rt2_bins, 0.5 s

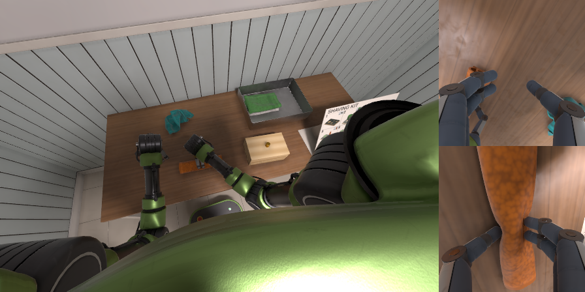R 411 -9 25, -28 3 -96, -95 10 28, 31, tips 0 -23 143, 12 26 146, -12 25 146. L 480 170 127, 0 0 -100, 94 34 0, 44, tips 0 31 146, 12 -30 147, -12 -31 147. Base. Camera 91 -18 875, 41 -13 -90, -31 -95 0

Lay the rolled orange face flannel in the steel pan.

0 126 128 127 128 122 128 223 128 133 127 128 123 127 128 123 127 128 128 128 128 128 128 166 128 128 128 128 128 128 128 128 128 128 128 128
